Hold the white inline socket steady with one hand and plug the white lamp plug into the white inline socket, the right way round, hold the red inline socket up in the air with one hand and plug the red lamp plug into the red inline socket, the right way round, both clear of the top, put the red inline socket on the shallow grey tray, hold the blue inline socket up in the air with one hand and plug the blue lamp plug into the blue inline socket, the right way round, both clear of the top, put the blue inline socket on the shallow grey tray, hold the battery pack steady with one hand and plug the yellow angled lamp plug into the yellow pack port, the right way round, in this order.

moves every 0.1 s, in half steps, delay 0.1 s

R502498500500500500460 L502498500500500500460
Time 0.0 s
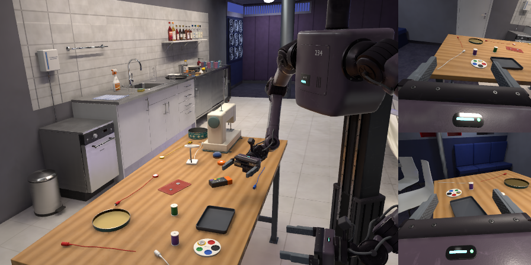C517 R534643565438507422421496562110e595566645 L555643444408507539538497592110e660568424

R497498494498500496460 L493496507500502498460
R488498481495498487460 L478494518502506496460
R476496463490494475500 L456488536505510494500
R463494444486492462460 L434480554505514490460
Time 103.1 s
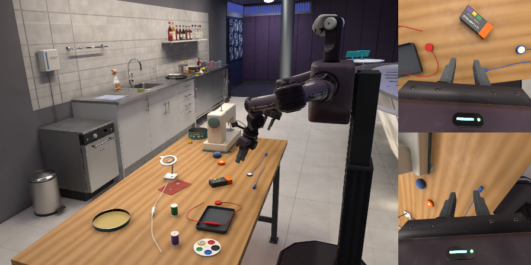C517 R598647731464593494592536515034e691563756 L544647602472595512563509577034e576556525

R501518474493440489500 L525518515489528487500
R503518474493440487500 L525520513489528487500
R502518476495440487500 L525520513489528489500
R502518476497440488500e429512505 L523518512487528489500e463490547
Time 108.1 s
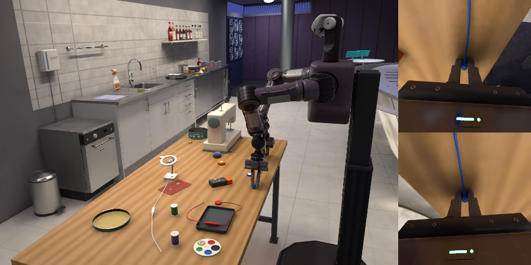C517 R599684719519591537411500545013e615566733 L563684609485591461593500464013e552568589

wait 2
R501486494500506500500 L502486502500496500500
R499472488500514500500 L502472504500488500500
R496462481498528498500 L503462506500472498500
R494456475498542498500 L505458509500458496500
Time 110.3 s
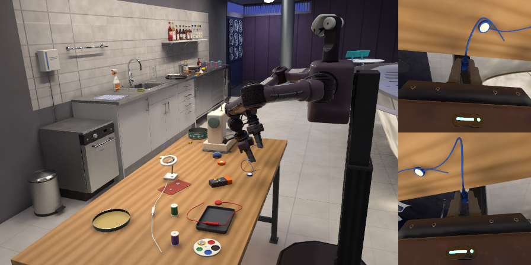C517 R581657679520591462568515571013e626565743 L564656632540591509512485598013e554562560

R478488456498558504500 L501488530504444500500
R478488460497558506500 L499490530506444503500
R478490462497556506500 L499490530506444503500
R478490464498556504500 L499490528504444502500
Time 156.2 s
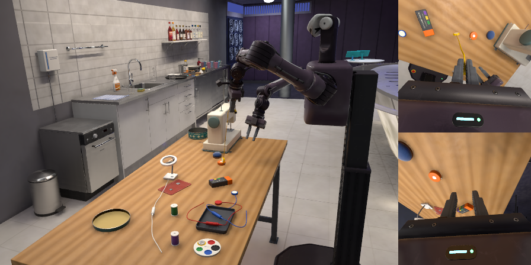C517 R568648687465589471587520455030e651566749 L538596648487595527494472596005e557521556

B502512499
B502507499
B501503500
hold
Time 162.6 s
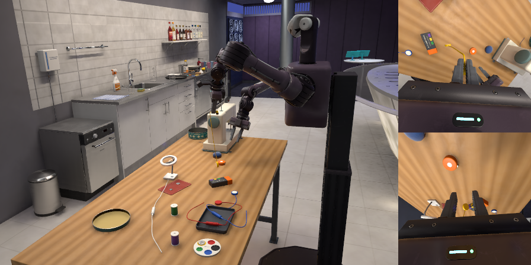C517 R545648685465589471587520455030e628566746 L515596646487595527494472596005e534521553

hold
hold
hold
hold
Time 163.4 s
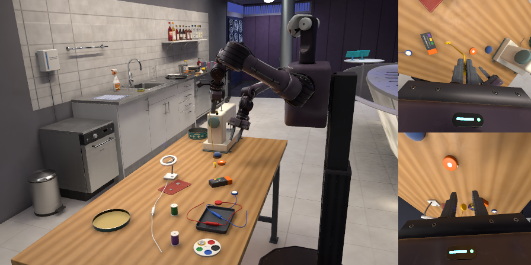C517 R545649685465589471587520455030e628566746 L515596646487595527494472596005e534521553

hold
hold
hold
hold
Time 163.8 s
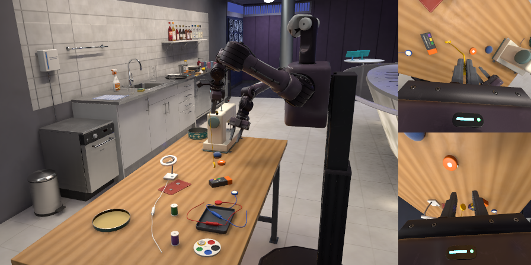C517 R545648685465589471587520455030e628566746 L515596646487595527494472596005e534521553

hold
hold
hold
hold
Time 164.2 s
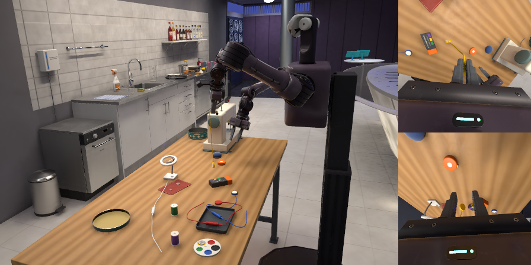C517 R545648685465589471587520455030e628566746 L515596646487595527494472596005e534521553

hold
hold
hold
hold
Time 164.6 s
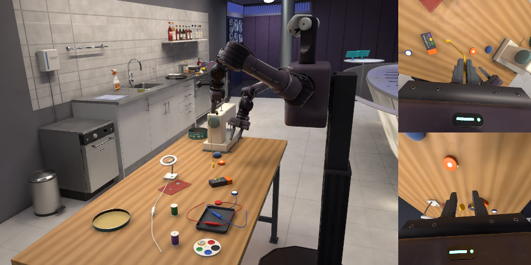C517 R545648685465589471587520455030e628566746 L515596646487595527494472596005e534521553

hold
hold
hold
R500500496500500500540 L502498500
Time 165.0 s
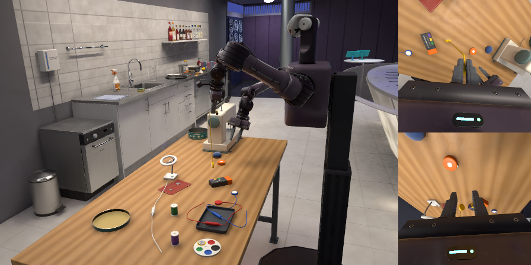C517 R545648685465589471587520455030e628566746 L515596646487595527494472596005e534521553

R499502486500506500540 L500496516498498498500
R497506474498512498540 L501496534496496496500
R492512455496518496540 L499504552495494493500
R490516439496522496540 L496516562493492491500
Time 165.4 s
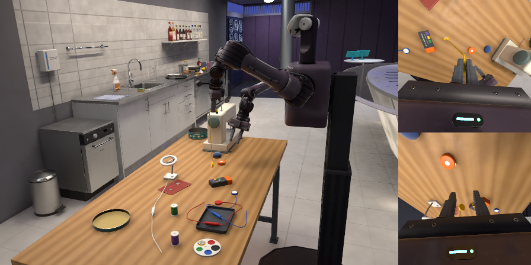C517 R544650679464589472583517447048e623568745 L514596653490596524491475596005e533521563

R491516431496524496528 L492544541493492491500
R491514427494524495500 L487572511493492491500
R494514423494524495500e433524469 L481588484493492491500
R492514421496522498500e429524463 L479592472495492491500
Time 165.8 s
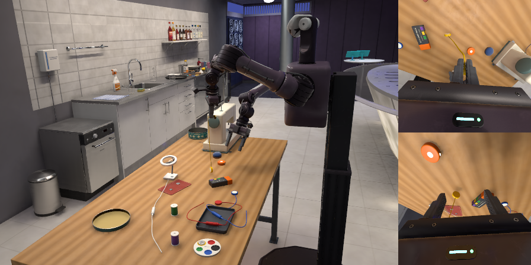C517 R541654663463589476572512432076e609574740 L511611658496598517483482597005e530527574

R492516423496522498500e430528457 L481594470495492491500
R491518425494524497500e433532451 L481596468493492491500e482546514
R487520424494524497500 L481598470493492491500e486548517
R486524422494526497500 L483600468493492489500e486556517
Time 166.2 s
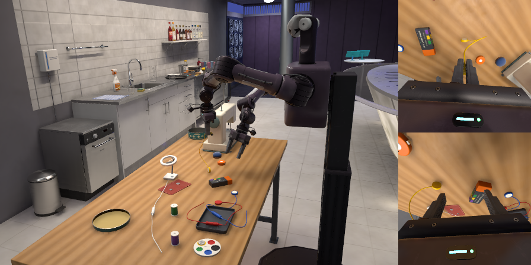C517 R538659646460589479559508420076e593581729 L506633652502599512476489596005e526538576

R485530424494526497500 L485602466493492489500e488562519
R483534428492526497500 L487602467493492489500e492562523
R480542438492526497500 L495600467493490489500
R477546449494524499500 L503592472495492491500
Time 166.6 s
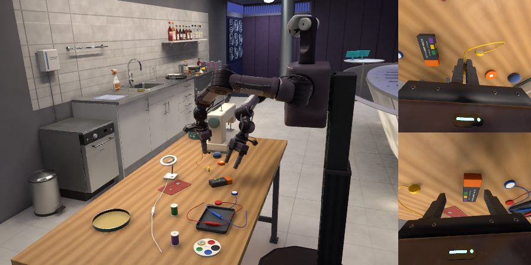C517 R534667631459589483541502409076e583590715 L503656645511599507469497595005e524551580

R481542466496516500500 L506570477497494494500
R488530481498508500500 L506544484
R495514491 L505522492
R500502498500500502500
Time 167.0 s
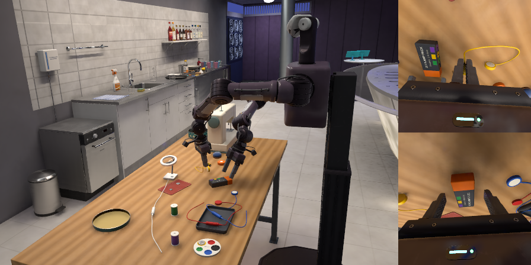C517 R530674625458589485534500406076e582595708 L504668641514599505466500594005e524559580

R502498502
hold
hold
hold
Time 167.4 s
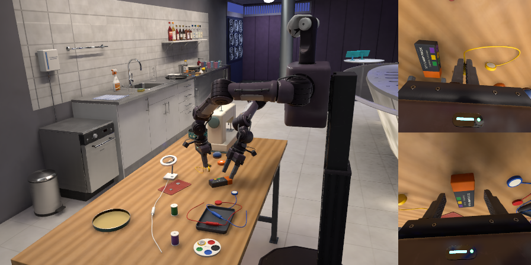C517 R530674625457589485534500406076e582595708 L504668641514599505466500594005e524559580

R500498498
hold
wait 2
R496516500500500500494
R488532499500498500500
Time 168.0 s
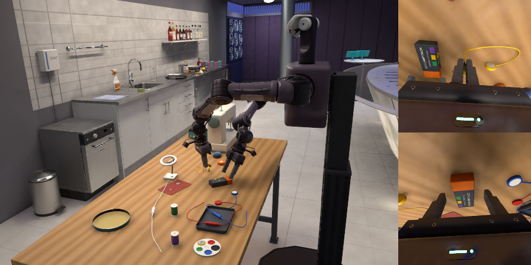C517 R530674625457589485534500406076e582595708 L504668641514599505466500594005e524559580

R486534497
R488526497e493502487
R494518497e495500489
R496510500e497500494
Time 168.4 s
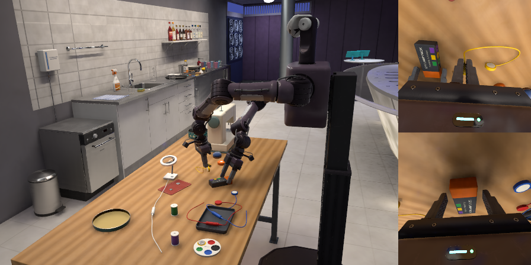C517 R527682625458589484535500406070e581596705 L504668641514599505466500594005e524559580

R500504498
hold
R502498500
R502498500500500500460
R502500500500500500460
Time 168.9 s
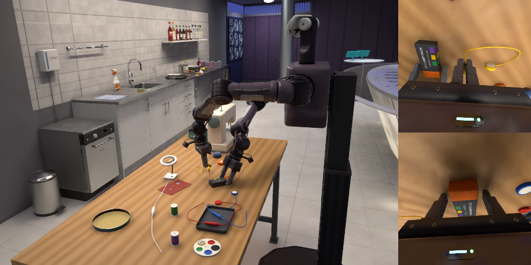C517 R526683624457589484535500406070e581597705 L504668641514599505466500594005e524559580

R500500500500500500460
hold
hold
R502498500500500500460
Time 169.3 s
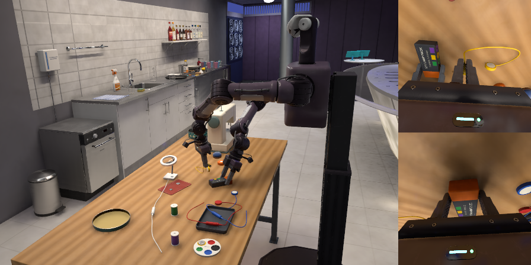C517 R526683624458589484535500406048e581597705 L504668641514599505466500594005e524559580

R502498500500500500490
R502498500500500500490
R502498500500500500490
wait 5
L502492500
L502486500
L502486502
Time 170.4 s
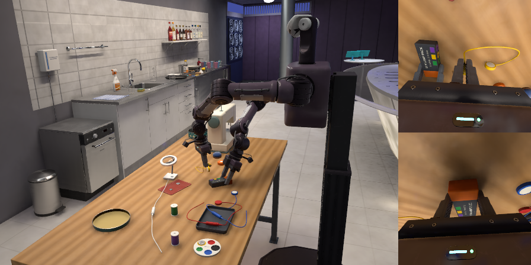C517 R526683624458589484535500406048e581597705 L504667641514599505466499594005e524558580

L502496502
L502522502
L502546500
L504560498
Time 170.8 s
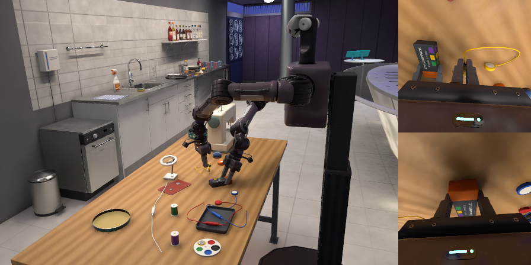C517 R526683624458589484535500406048e581597705 L504671642514599505466500594005e524561582

L502560498500498500500
L502546498
L504530498
L504514498
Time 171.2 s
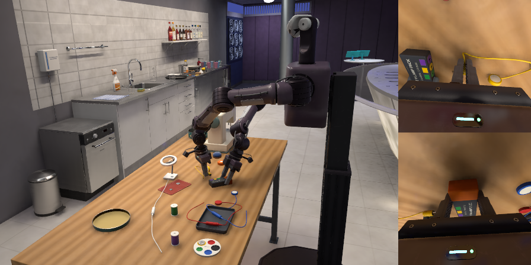C517 R526683624458589484535500406048e581597705 L504682642514599505466500594005e526569585

L504504498
hold
hold
L507500489500506500500
L512500477500508498500
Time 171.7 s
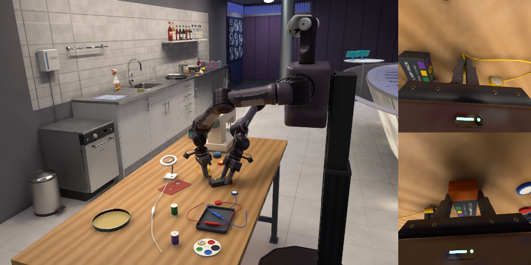C517 R526683624458589484535500406048e581597705 L504683641514599505466500594005e525569584

L513500471502504498500
L513498469
L513498469
L513498473
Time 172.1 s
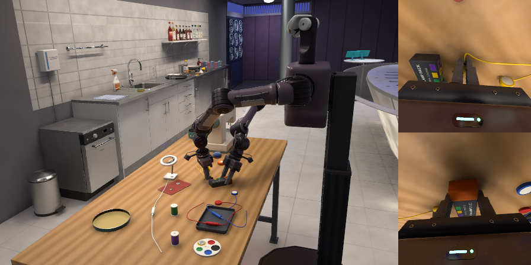C517 R526683624458589484535500406048e581597705 L506683635515599506469499595005e524567577

L508498483
L505498490498502500500
L505498492
R502498502500502500500 L507498491500504500500
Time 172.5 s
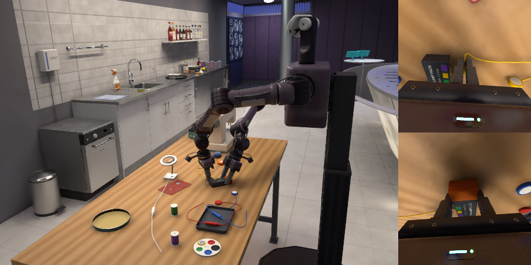C517 R526683624458589484535500406048e581597705 L508683631515599505470500595005e524567575

R502500504500504500500 L507498487500514500500e500504496
R499500510502506502500 L508496481496522500500e502508498
R496500516504508502500 L508496479494520499500
R494502520506510501500 L511500475494514497500
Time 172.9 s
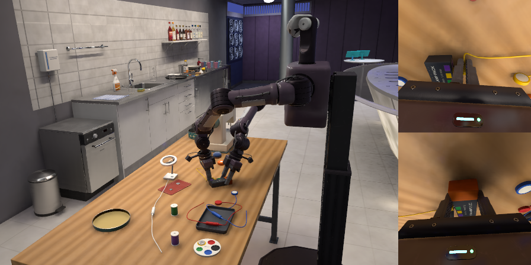C517 R526683624457589484534499406048e581597705 L509683630515599504480499598005e523567573

R494502523 L509500475
R491502527506512503500 L509502475492506497500
hold
R491504525 L510502477492502497500
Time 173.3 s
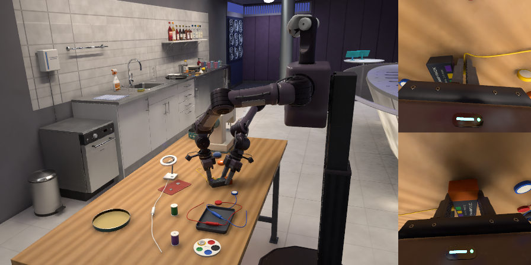C517 R526682624457589485533500406048e581597704 L509682629515599503484499599005e523567573

R496502518504506500500 L507502487496492498500
R499502512502500498500 L503502494498484500500
R501500506500498500500 L500502500498482500500
R504500502500498500500 L502502502500484500500
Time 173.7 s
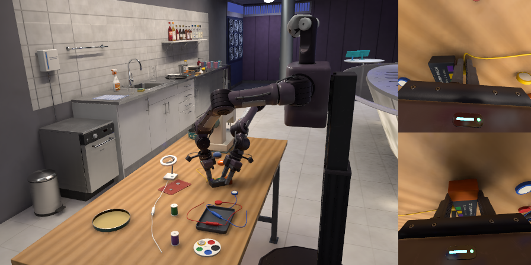C517 R526683624458589484535500406048e581597705 L509683629515599505475499597005e523568571

R504498500500500500500
R502498502500502500500 L502498498500502500500
hold
R502500502500502500500
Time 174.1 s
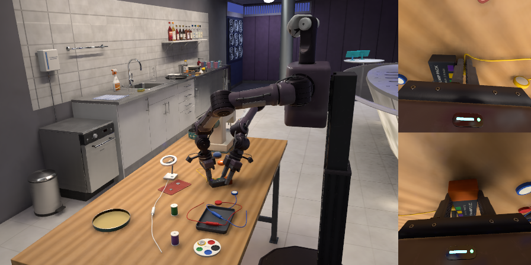C517 R526683624458589484535500406048e581597705 L509683629515599505471499596005e523568571

hold
hold
R502498502500500500519 L504498498498500500510
L502498498498500500508
hold
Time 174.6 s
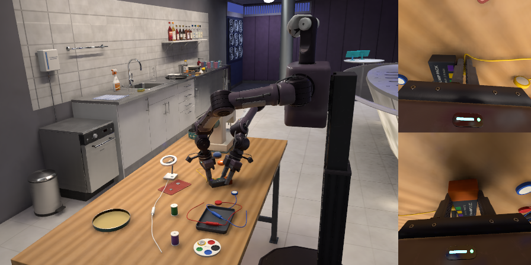C517 R526683624458589484535500406051e581597705 L509683629515599505471500596009e523569571

hold
L504498500
hold
R506492501 L502490500
R512480503 L498478500
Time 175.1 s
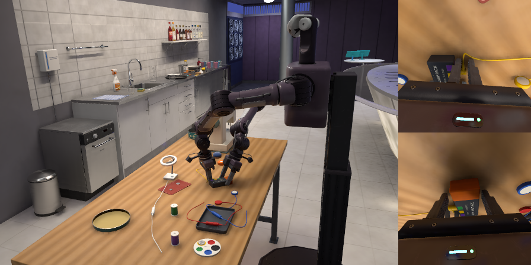C517 R526683625458589484534500406067e581597705 L509683628515599504471500596013e523568571

R517464508 L496460500
R525446511e502482520 L494440499
R529436511e502480522 L492428497500500500521
R529436509e502484518 L494428495
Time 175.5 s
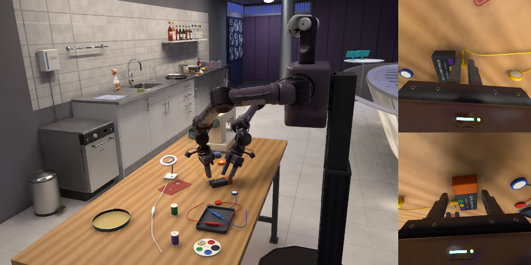C517 R530673626458589484534500406067e582594710 L507672628515599505471500596013e523561567

R527440509e501484514 L494434497500500500500
R525444509e499484512 L494438497
R521454508e497486508 L496448496
R516466506 L498464498
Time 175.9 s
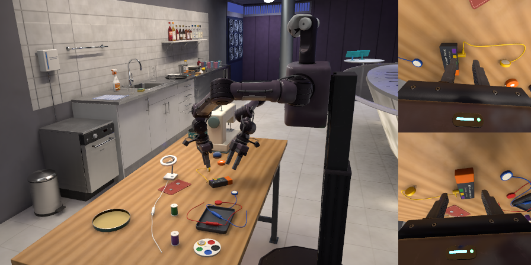C517 R536660628457589484534500406067e582591713 L505658627515599505471500596034e523553564

R508480503 L500480500
L500490500
R502498500
hold
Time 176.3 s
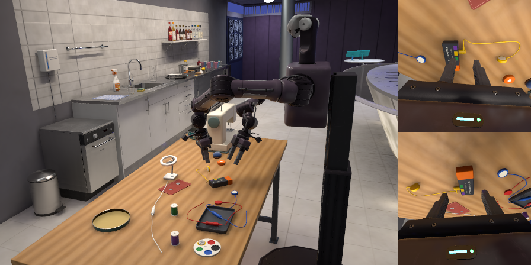C517 R537657629458589484534500406067e582590713 L505654627515599505471500596034e523552563

hold
hold
hold
R504498498 L504500500
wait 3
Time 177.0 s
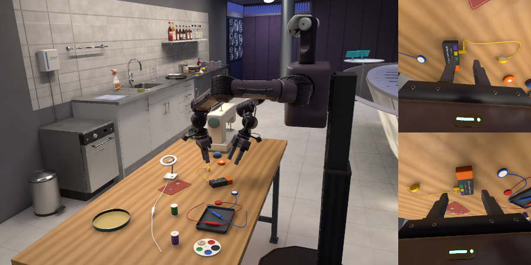C517 R537657628458589484534500406067e582590713 L505655627515599505471500596034e523552564

R504500500
hold
hold
R502498500
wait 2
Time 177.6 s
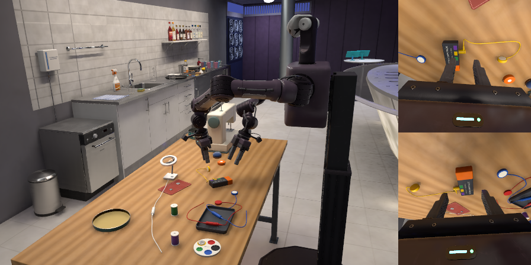C517 R537657629458589484534500406067e582590713 L505655627515599505471500596034e523552564

hold
hold
hold
hold
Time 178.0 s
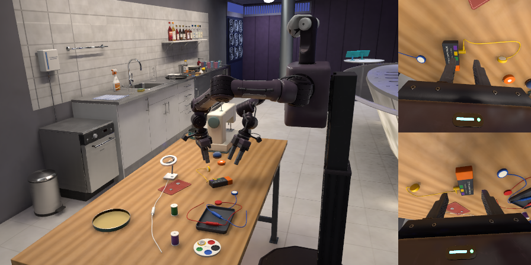C517 R537657629458589484534500406067e582590713 L505655627515599505471500596034e523552564

done
